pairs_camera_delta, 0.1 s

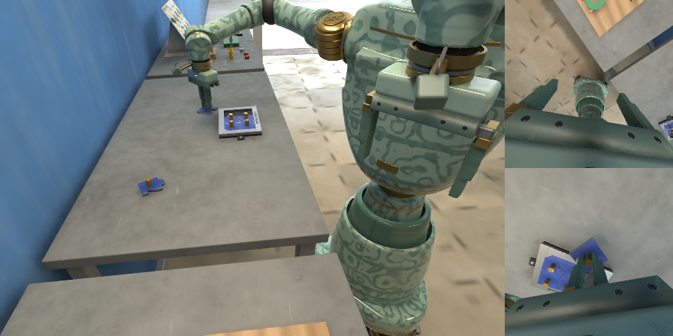R -160 -224 1049, 4 81 59, -69 -40 60, 13. L 204 -3 394, 4 80 59, -71 -40 59, 110. Base. Camera 516, -4 -80 -59

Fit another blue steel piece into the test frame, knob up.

R: position x=+23 y=-10 z=+12 rotation rx=+0.7 ry=+14.5 rz=+10.6 grip=-13 | L: position x=+0 y=+0 z=+0 rotation rx=+0.0 ry=+0.0 rz=+0.1 | base forward=+0 left=+0 turn_left=+0.0
